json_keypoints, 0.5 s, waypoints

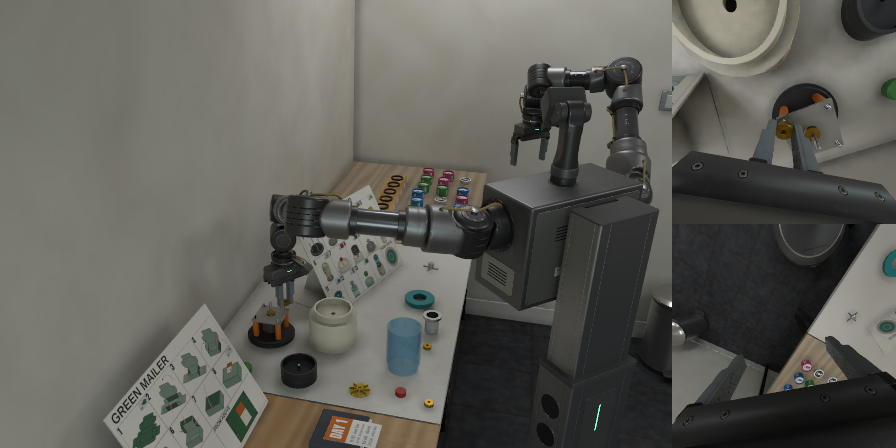R 517 -326 382, 0 0 -100, 0 100 0, 110. L 475 565 106, 0 0 -100, -22 98 0, 22. Base. Camera -1043 1169 1092, 81 -41 -42, -45 -89 0
{"right": {"points": [517.4, -325.9, 502.2, 517.3, -390.9, 382.2, 517.3, -260.9, 382.2]}, "left": {"points": [475.0, 564.9, 226.0, 470.4, 585.4, 106.1, 479.4, 544.8, 106.0]}, "base": [0.0, 0.0, 0.000]}

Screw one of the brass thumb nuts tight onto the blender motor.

{"right": {"points": [517.5, -326.2, 501.8, 517.3, -391.1, 381.7, 517.4, -261.1, 381.8]}, "left": {"points": [475.3, 565.0, 211.6, 473.1, 575.1, 91.6, 477.5, 555.4, 91.5]}, "base": [0.1, 0.0, 0.000]}
